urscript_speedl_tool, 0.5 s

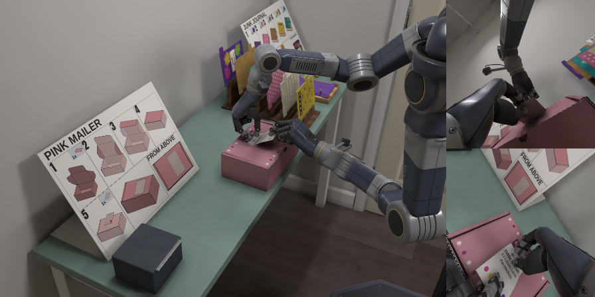R 86 714 1149, 35 93 -6, -93 35 3, 6, tips 15 36 124, 24 58 125, 6 57 125, -10 40 66, -21 39 59. L 147 694 1119, -80 37 48, 32 93 -19, 0, tips 16 -40 124, 23 -51 124, 7 -50 125, -10 -41 58, -21 -41 52. Base. Camera 815, 0 56 83, 100 1 0

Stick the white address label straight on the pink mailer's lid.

speedl(in_tool([0.000, 0.000, 0.000, 0.00, 0.00, 0.00]), a=5) # right
rq_move(218) # right
set_thumb([0.000, 0.000, 0.000]) # right
set_index([0.000, 0.000, 0.000]) # right
set_middle([0.000, 0.000, 0.000]) # right
set_ring([0.000, 0.000, 0.000]) # right
set_little([0.000, 0.000, 0.000]) # right
speedl(in_tool([0.000, 0.000, 0.000, 0.00, 0.00, 0.00]), a=5) # left
rq_move(254) # left
set_thumb([0.000, 0.010, 0.007]) # left
set_index([0.001, -0.005, 0.004]) # left
set_middle([0.001, -0.004, 0.004]) # left
set_ring([0.000, 0.000, 0.000]) # left
set_little([0.000, 0.000, 0.000]) # left
set_base([0.000, 0.000, 0.000])
